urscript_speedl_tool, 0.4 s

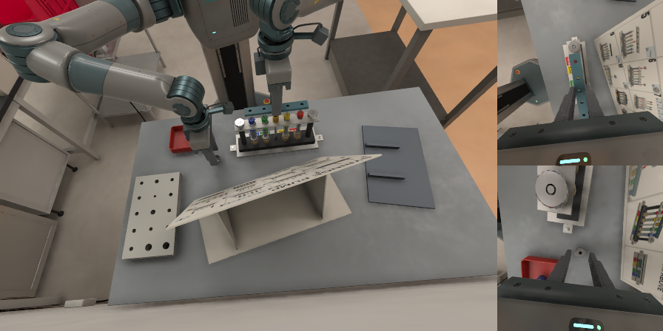R -178 621 368, 0 100 0, 7 0 -100, 44. L 23 474 423, 0 100 1, 7 1 -100, 23. Camera 659, -9 88 46, 99 10 0

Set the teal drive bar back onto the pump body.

speedl(in_tool([0.006, 0.000, -0.001, 0.00, 0.00, 0.00]), a=5) # right
rq_move(167) # right
speedl(in_tool([0.001, -0.002, -0.002, 0.00, 0.00, 0.00]), a=5) # left
rq_move(229) # left
